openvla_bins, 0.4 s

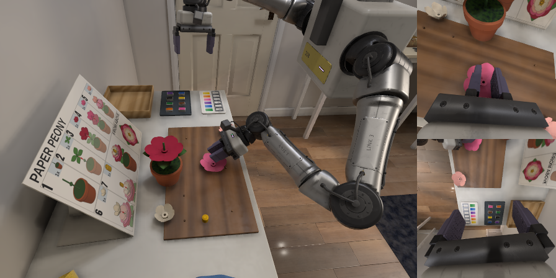R -46 -283 722, -6 85 52, -95 12 -30, 94. L 19 49 764, -82 52 22, -23 -66 71, 22. Camera 1441, 4 -73 -68

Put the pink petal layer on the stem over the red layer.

128 128 128 128 128 128 255 128 130 130 128 128 128 59
